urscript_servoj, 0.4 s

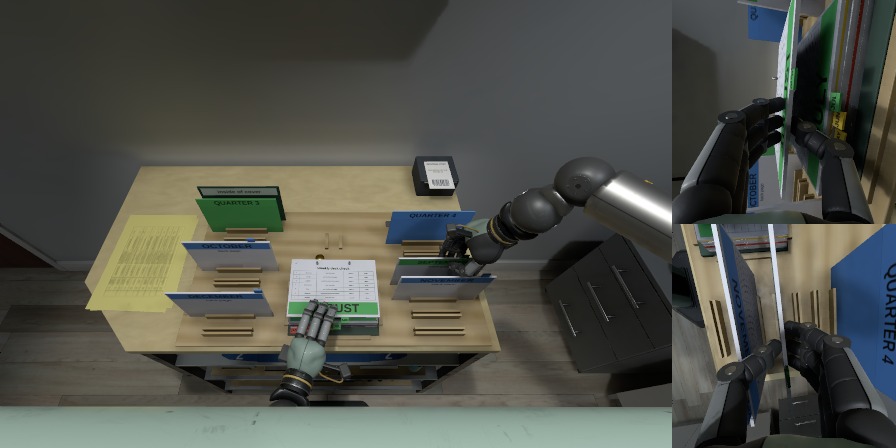R joints 45 62 -59 106 -70 -12 124, 474 -270 148, 11 29 -95, 99 -3 11, 2, tips 0 -11 145, 23 9 147, 0 8 147, -23 9 147. L joints -15 25 -66 99 52 7 14, 375 28 93, 94 -29 -16, -15 3 -99, 2, tips 0 12 144, 23 -7 146, 0 -8 147, -23 -8 146. Torso joints 898. Base. Head 0 55. Camera 124 -1 794, 57 0 -82, 0 -100 0
servoj([0.7822, 1.0769, -1.0272, 1.8573, -1.2207, -0.2047, 2.1720]) # right
rq_move(252) # right
set_thumb([0.000, -0.011, 0.145]) # right
set_index([0.023, 0.009, 0.147]) # right
set_middle([0.000, 0.008, 0.147]) # right
set_ring([-0.023, 0.009, 0.147]) # right
servoj([-0.2670, 0.4327, -1.1540, 1.7242, 0.9054, 0.1214, 0.2376]) # left
rq_move(251) # left
set_thumb([0.000, 0.012, 0.144]) # left
set_index([0.023, -0.007, 0.146]) # left
set_middle([0.000, -0.008, 0.147]) # left
set_ring([-0.023, -0.008, 0.146]) # left
set_torso([0.898])
set_base([0.000, 0.000, 0.0000])
set_head([0.0007, 0.9594])

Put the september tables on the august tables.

servoj([0.7809, 1.0787, -1.0268, 1.8610, -1.2194, -0.2061, 2.1734]) # right
rq_move(254) # right
set_thumb([0.000, 0.019, 0.127]) # right
set_index([0.023, -0.007, 0.139]) # right
set_middle([0.000, -0.008, 0.139]) # right
set_ring([-0.023, -0.007, 0.139]) # right
servoj([-0.2585, 0.4508, -1.1116, 1.9161, 0.8309, -0.3169, 0.1091]) # left
rq_move(213) # left
set_thumb([0.000, 0.021, 0.144]) # left
set_index([0.023, -0.015, 0.146]) # left
set_middle([0.000, -0.018, 0.146]) # left
set_ring([-0.023, -0.018, 0.146]) # left
set_base([0.000, 0.000, -0.0002])
